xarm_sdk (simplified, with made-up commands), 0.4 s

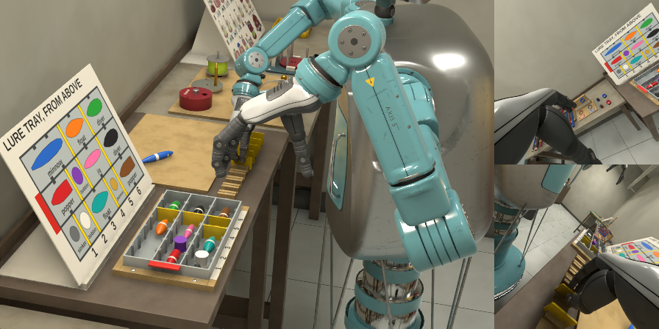R 333 -266 41, 2 8 -100, 23 97 8, 11, tips 15 34 124, 21 60 125, 4 61 125. L 309 475 389, 0 0 -100, -100 0 0, 96, tips 15 12 123, 21 -106 124, 4 -106 125. Base. Camera 352 1483 900, -2 -89 -45, -100 -1 5
right.set_servo_cartesian([332.5, -265.7, 41.1, 175.3, -0.1, 166.8])
right.set_gripper_position(97)
right.move_thumb(15.3, 34.2, 123.8)
right.move_index(21.3, 59.5, 125.2)
right.move_middle(4.0, 60.8, 125.1)
left.set_servo_cartesian([308.9, 475.3, 388.7, -179.9, -0.1, -90.1])
left.set_gripper_position(850)
left.move_thumb(15.1, 12.0, 123.1)
left.move_index(21.2, -105.7, 124.2)
left.move_middle(4.1, -106.2, 125.3)
base.move(0.0, 0.0, 0.0)

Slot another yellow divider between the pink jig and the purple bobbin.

right.set_servo_cartesian([332.1, -266.2, 37.8, 175.2, 0.0, 166.8])
right.set_gripper_position(63)
right.move_thumb(15.3, 35.7, 123.7)
right.move_index(21.2, 56.6, 124.9)
right.move_middle(4.2, 57.1, 125.3)
left.set_servo_cartesian([308.7, 475.3, 388.8, -179.9, -0.1, -90.1])
base.move(0.1, -0.2, 0.0)
